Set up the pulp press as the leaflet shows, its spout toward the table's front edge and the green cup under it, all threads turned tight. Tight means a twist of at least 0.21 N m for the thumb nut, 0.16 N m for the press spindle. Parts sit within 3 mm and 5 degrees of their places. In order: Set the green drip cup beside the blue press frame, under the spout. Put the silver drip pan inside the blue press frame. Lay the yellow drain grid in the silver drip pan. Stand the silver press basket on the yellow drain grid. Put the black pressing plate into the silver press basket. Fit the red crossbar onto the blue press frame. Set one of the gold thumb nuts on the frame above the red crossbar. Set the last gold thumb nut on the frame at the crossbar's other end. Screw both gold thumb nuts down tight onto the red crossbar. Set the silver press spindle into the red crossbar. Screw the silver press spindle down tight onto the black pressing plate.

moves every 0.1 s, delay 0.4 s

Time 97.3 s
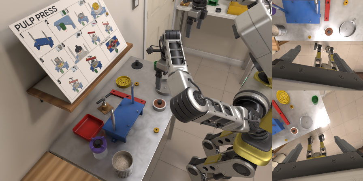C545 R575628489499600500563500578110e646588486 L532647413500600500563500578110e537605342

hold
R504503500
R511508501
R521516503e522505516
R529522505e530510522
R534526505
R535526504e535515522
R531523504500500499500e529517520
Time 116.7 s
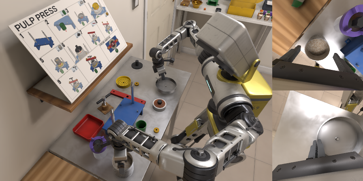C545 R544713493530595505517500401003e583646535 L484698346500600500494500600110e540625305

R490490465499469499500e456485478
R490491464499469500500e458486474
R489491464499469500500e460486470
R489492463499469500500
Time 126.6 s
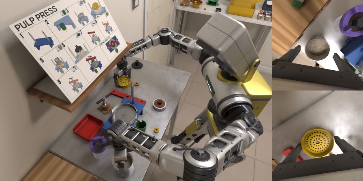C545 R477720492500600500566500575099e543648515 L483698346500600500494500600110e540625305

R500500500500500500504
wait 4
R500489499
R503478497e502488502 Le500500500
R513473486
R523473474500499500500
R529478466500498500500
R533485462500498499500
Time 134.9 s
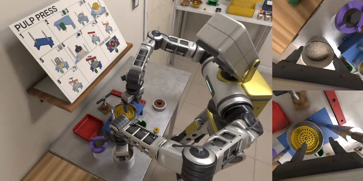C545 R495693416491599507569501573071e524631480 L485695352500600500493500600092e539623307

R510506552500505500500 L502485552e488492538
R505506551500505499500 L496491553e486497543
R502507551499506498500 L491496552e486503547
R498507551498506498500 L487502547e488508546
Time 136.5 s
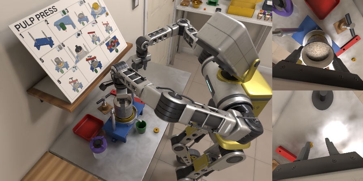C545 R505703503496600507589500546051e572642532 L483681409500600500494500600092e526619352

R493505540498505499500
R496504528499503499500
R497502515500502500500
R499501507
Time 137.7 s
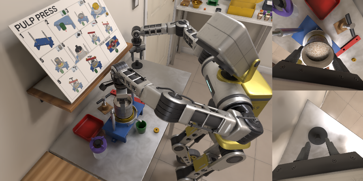C545 R500708539500600500595500532051e571643532 L483681409500600500494500600092e526619352

L500504500
L500503500
L501504500
L501504500
L500504500
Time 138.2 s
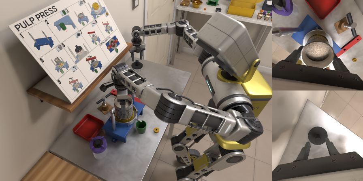C545 R500708539500600500595500532051e571643532 L483683409500600500494500600092e526619351

L500503500
L500503501
L500503500
L500503500
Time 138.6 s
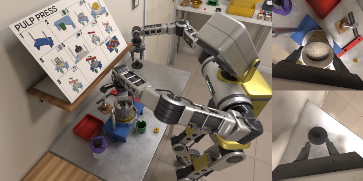C545 R500708539500600500595500532051e571643532 L483685409500600500494500600092e526620351

L500503500
L500499500
hold
hold
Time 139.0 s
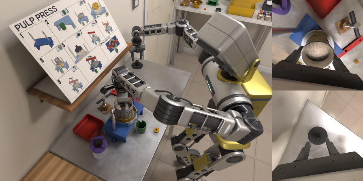C545 R500708539500600500595500532051e571643532 L483687409500600500494500600092e525621351

hold
hold
hold
L500500500500500500515
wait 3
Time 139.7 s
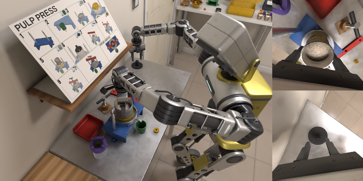C545 R500708539500600500595500532051e571643532 L483687409500600500494500600092e525622351

R500502500 L501498500
R501510501 L501490500
R501516501 L500482500
R501516501 L499480500
R500512500 L500483500
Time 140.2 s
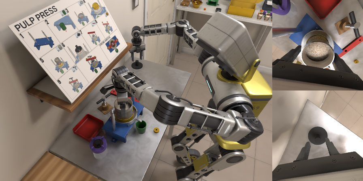C545 R500708539500600500595500532051e571643532 L483687409500600500494500600107e525622351

R500507500 L501490500
hold
R500501500
R500501500500500500467
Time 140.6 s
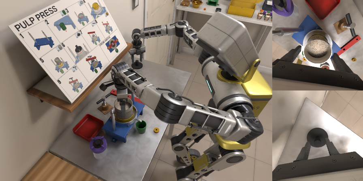C545 R500714540500600500595500532051e570645531 L483680409500600500493500600107e526619351

hold
hold
hold
hold
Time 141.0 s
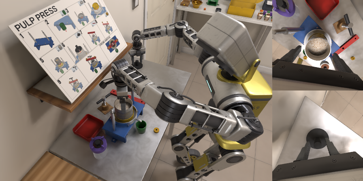C545 R500716539500600500595500532051e570645531 L483678409500600500494500600107e527618351

R500500500500500500493
hold
R500500500500500500504
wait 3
R500489499 L506495495500501500500
R501477496 L514491488
R503470482 L525490478500501500500e509483469
R505469467 L532494470e513483460
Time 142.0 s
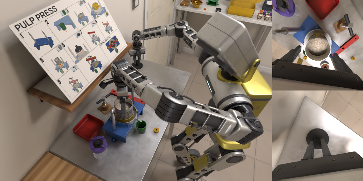C545 R500716540500600500595500532023e570645531 L483678409500600500494500600107e527618351

R506473457 L534503466500501499500e514489457
R506479452500500500500 L533512465e513495458
R507482451 L529519465e513500460
R507483450 L527524465500499500500
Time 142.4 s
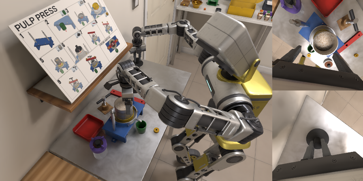C545 R501706534500600500595500532023e572644532 L491675402500600500495500600107e529614343

R507484450 L526526466
R507484450 L525526467
R507483449 L522524471
R507484449e482487492 L518519476500499500500
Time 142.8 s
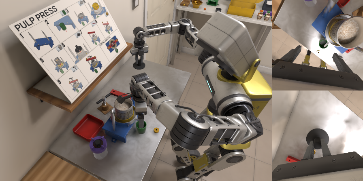C545 R504697513500600500595500532023e574642532 L505681386500600500496500600107e535611325

R506485450 L512513484
R506485450 L506507492
R506485450 L502503496
R505485450 L501501498
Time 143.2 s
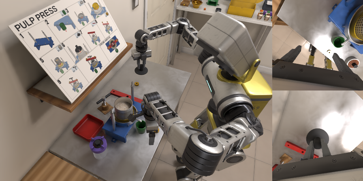C545 R507689490500600500595500532023e568639530 L515692373500600500495500600107e541615310

R505485449e471481476
R504485449e471480472
R503484450e472481469
R502485450
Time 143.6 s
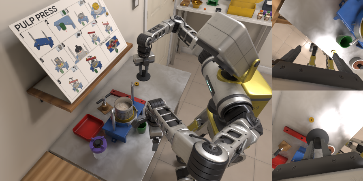C545 R510683468500600500595500532023e557633524 L518695369500600500494500600107e544617305

R499485449 L500500500
R495485450
R486487452
R477490455
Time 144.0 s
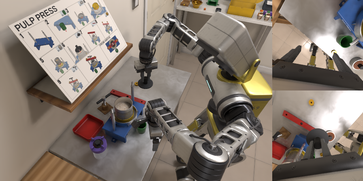C545 R511676445500600500595500532023e544625512 L518695369500600500494500600107e544617305

R466494463e483495456
R458499471
R456503478
R459507484
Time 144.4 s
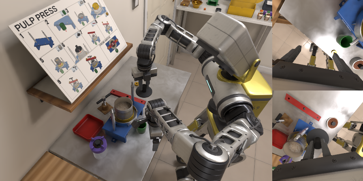C545 R507670423501600500595499532023e533619494 L518695369500600500494500600107e543617305

R470507491
R482505497
R491502500
R496501500
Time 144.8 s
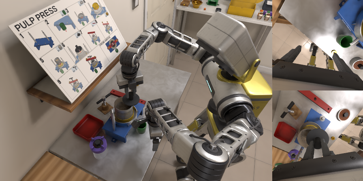C545 R490670411501600500595499532023e526619475 L518695369500600500494500600107e543617305

hold
hold
hold
hold
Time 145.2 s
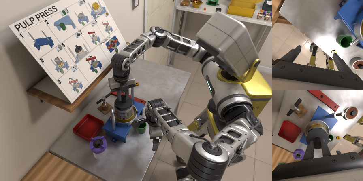C545 R483671409500600500595500532023e524622468 L518695369500600500494500600107e544617305

hold
R500501500
R499503500
R499505500
R500506500
R500505500
R500505500
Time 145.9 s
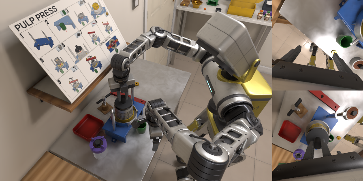C545 R483672409500600500595500532023e524622468 L518695369500600500494500600107e544617305

R500505500
R500506500
R500506500
R500505500
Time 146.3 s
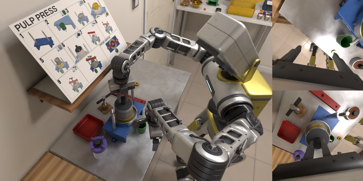C545 R483674409500600500595500532023e523623468 L518695369500600500494500600107e544617305

R500505500
R500505500
R500505500
R500505500
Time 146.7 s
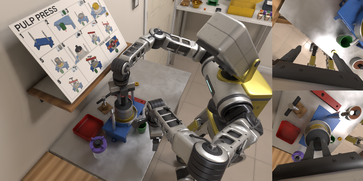C545 R483677409500600500595500532023e523624469 L518695369500600500494500600107e544617305

R500506500
R500506500
R500505500
R500505500
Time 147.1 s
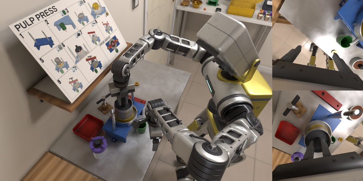C545 R482679409500600500595500532023e523625469 L518695369500600500494500600107e544617305

R500505500
R500500500
hold
hold
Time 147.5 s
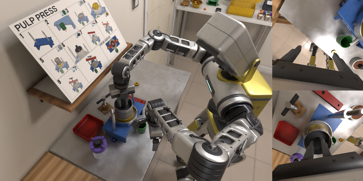C545 R483681409500600500595500532023e523627469 L518695369500600500494500600107e544617305

hold
hold
hold
R500500500500500499517
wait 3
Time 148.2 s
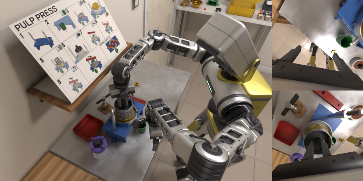C545 R483681409500600500595500532023e523627469 L518695369500600500494500600107e544617305

R500498500
R500490500
R500480501501499501500
R498477508505495502500
R495480517509490504503
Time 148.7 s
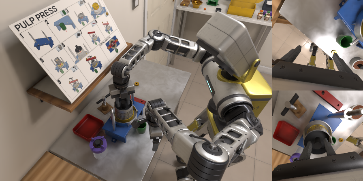C545 R483681409501600499595499532040e522627469 L518695369500600500494500600107e544617305

R491493528513484506500
R488506538516479508513
R489513545515478509500
R492515548511479509504
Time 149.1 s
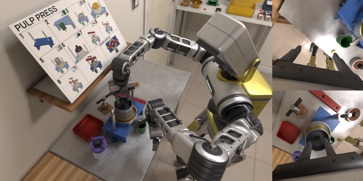C545 R482674410499600503594500535040e523623468 L518695369500600500494500600107e544617305

R500520546506481506500
R508526543502485502500
R513532538499488499500
R515537534498489496500e516514538
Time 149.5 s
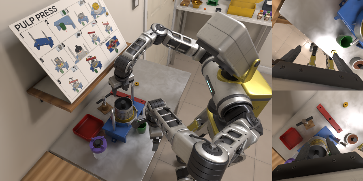C545 R478675426484596522580500560056e525621475 L518695369500600500494500600107e544617305

R513541529495490492500
R510544523492491488500
R506544517491491485500
R502539510491492485500
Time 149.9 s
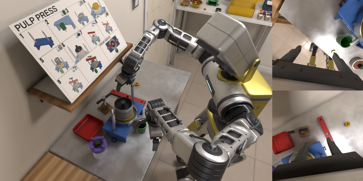C545 R480686445474594521562500578060e531625495 L518695369500600500494500600107e544617305

R501526504494495489500
R500514501496497493500
R500507500
R500503500500499499500
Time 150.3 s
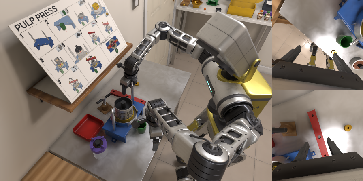C545 R485705456488599507550500587060e536635506 L518695369500600500494500600107e544617305

R500501500
hold
hold
R500507500
